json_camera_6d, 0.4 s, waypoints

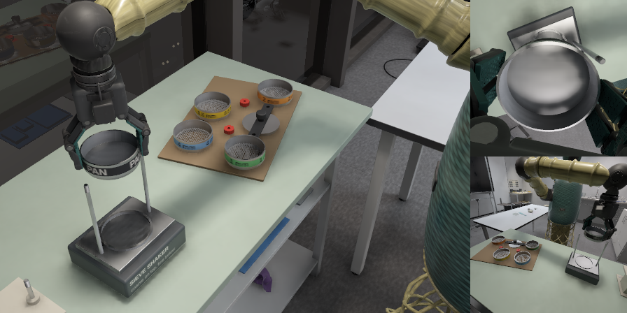R -219 -8 931, 0 77 64, 94 -21 25, 101. Base. Camera 860, 1 -77 -64
{"arm": {"position": [-0.219, -0.008, 0.931], "rotation": [-0.328, -0.600, 0.730, 0.945, -0.211, 0.252], "gripper": 0.101}, "base": [0.000, 0.000, 0.000]}

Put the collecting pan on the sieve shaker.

{"arm": {"position": [-0.220, 0.055, 0.984], "rotation": [-0.328, -0.599, 0.730, 0.945, -0.210, 0.252], "gripper": 0.093}, "base": [0.000, 0.000, 0.000]}
